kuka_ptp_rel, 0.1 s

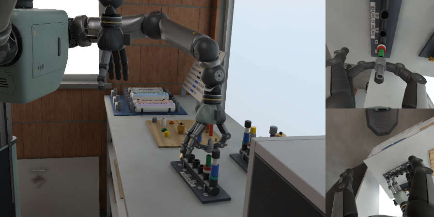R joints 141 25 -103 126 -68 43 104, 361 -67 360, 0 0 -100, 0 100 0, 126, tips 0 -75 145, 23 74 147, 0 74 147, -23 74 147. L joints 100 8 -112 62 -68 21 -4, 651 31 142, 3 -14 -99, 88 48 -4, 18, tips 0 20 129, 23 -78 145, 0 -16 131, -23 -78 145. Torso joints 799. Base. Camera 711 -1074 573, -18 95 -27, 98 20 4

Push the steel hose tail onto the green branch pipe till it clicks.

L: PTP_REL {A1 -0.40, A2 -0.28, A3 -0.18, A4 -0.55, A5 0.26, A6 -0.06, A7 -0.19}
L: GRIP(3.7)
